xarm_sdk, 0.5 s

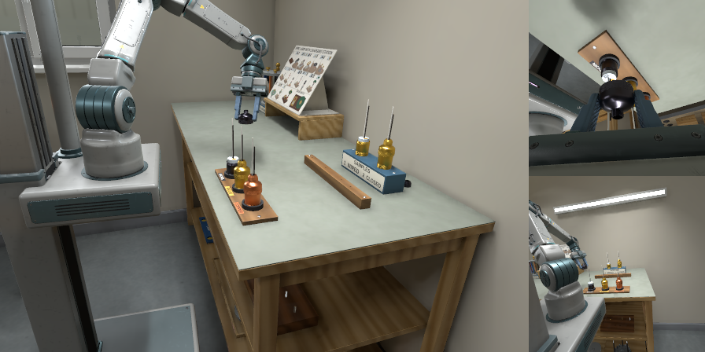R 440 113 182, -23 -44 -87, 89 -45 0, 46. Base. Camera 215 -931 432, 25 89 -39, 97 -26 2
arm.set_servo_cartesian([440.0, 112.8, 182.4, -179.9, 29.7, 63.2])
arm.set_gripper_position(353)
base.move(0.0, 0.0, 0.0)

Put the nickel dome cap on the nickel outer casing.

arm.set_servo_cartesian([382.4, 102.4, 221.4, -180.4, 29.9, 93.5])
arm.set_gripper_position(275)
